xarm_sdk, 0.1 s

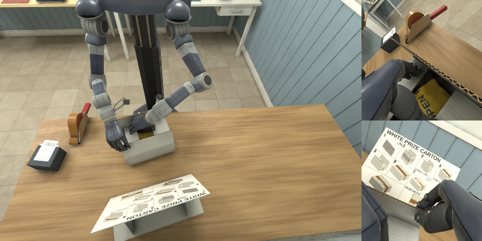R 618 -6 976, 30 34 -89, 87 29 41, 0, tips 15 40 123, 22 52 126, 5 53 125, -12 55 121, -27 49 109. L 488 44 919, 0 -1 -100, 0 100 -1, 96, tips 16 9 122, 21 -105 124, 4 -106 126, -12 -107 122, -28 -103 103. Base. Camera 958 232 1745, -54 1 -84, -3 100 3
right.set_servo_cartesian([617.9, -6.2, 975.8, 155.6, -11.8, 113.7])
right.set_gripper_position(0)
right.move_thumb(15.1, 40.4, 123.3)
right.move_index(21.7, 52.0, 125.9)
right.move_middle(4.9, 53.4, 125.2)
right.move_ring(-12.3, 54.7, 121.4)
right.move_little(-27.4, 49.0, 109.3)
left.set_servo_cartesian([487.9, 43.7, 918.9, -179.7, 0.1, 180.0])
left.set_gripper_position(850)
left.move_thumb(15.8, 9.1, 122.2)
left.move_index(21.2, -105.4, 124.1)
left.move_middle(4.2, -106.5, 125.6)
left.move_ring(-12.4, -107.0, 121.7)
left.move_little(-27.8, -103.5, 102.7)
base.move(0.0, 0.0, 0.0)

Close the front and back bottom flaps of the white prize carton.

right.set_servo_cartesian([616.2, -5.5, 969.9, 156.3, -11.9, 113.4])
right.move_thumb(21.2, 71.3, 107.3)
right.move_index(18.5, 29.1, 114.5)
right.move_middle(5.0, 42.0, 119.1)
right.move_ring(-11.6, 48.8, 118.7)
right.move_little(-27.4, 49.6, 109.3)
left.set_servo_cartesian([488.5, 44.5, 917.1, -179.8, 0.1, 180.0])
left.set_gripper_position(849)
left.move_thumb(14.3, 8.0, 123.2)
left.move_index(21.1, -105.6, 124.1)
left.move_middle(3.8, -105.7, 125.5)
left.move_ring(-12.3, -107.2, 121.7)
left.move_little(-27.8, -104.3, 102.6)
base.move(0.0, -0.1, 0.0)
